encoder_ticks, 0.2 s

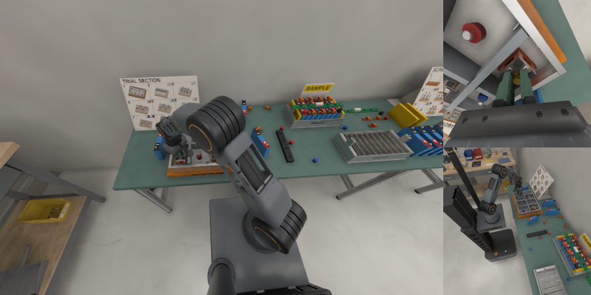R joints -43 39 94 1 48 167, 421 335 92, -2 -1 -100, -83 56 1, 14. Torso joints 522. Base. Head -5 56. Camera 11 160 718, 56 -5 -83, -9 -100 0
1562,2495,3118,2054,2589,3943,14,522,0,0,2048,1991,2682

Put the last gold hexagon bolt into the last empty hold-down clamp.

1562,2496,3118,2054,2589,3942,22,522,0,0,2048,1990,2680
